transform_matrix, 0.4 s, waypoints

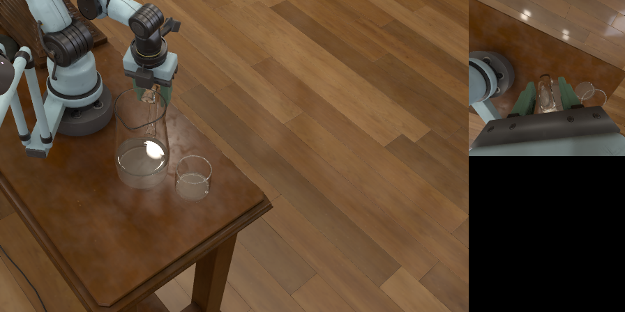R 192 -67 154, 4 13 -99, 98 -19 1, 46. Camera 323 -858 947, 5 64 -77, 99 6 12
matrix: 0.190 0.981 0.036 0.192 0.972 -0.193 0.135 -0.067 0.139 0.009 -0.990 0.154; gripper: 0.046

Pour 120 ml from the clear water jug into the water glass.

matrix: 0.173 0.985 -0.006 0.192 0.973 -0.172 -0.153 -0.069 -0.151 0.020 -0.988 0.138
